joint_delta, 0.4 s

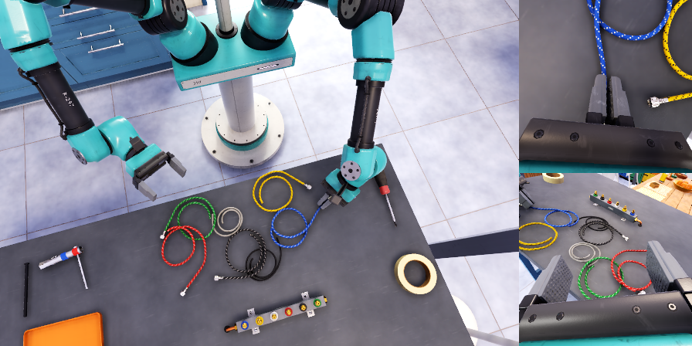R joints 21 27 112 107 47 3, 620 -279 1018, 82 54 -19, 58 -74 35, 94. L joints -2 51 80 28 35 94, 749 145 872, 28 -58 -77, -90 -44 1, 4. Camera 906 -84 1769, -32 6 -95, 25 97 -2

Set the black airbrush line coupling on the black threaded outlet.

R496509481466504520460 L500500500500500500526
